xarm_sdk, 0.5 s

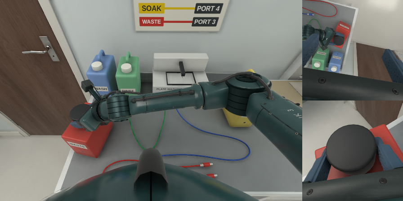R 411 237 168, 31 75 -58, 92 -38 -1, 71. L 208 288 616, 0 0 -100, 0 100 0, 110. Base. Head 0 48. Camera 109 2 580, 67 0 -74, 0 -100 0
right.set_servo_cartesian([411.0, 237.3, 167.7, -179.3, -54.3, 66.8])
right.set_gripper_position(545)
left.set_servo_cartesian([207.6, 287.9, 615.5, -179.8, -0.1, 179.9])
left.set_gripper_position(850)
base.move(0.0, 0.0, 0.0)
head.move(0.0, 48.0)

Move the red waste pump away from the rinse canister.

right.set_servo_cartesian([412.0, 237.0, 189.3, -179.5, -55.2, 66.8])
right.set_gripper_position(468)
left.set_servo_cartesian([206.4, 286.1, 616.1, -179.8, 0.0, 179.9])
base.move(0.2, 0.0, 0.0)
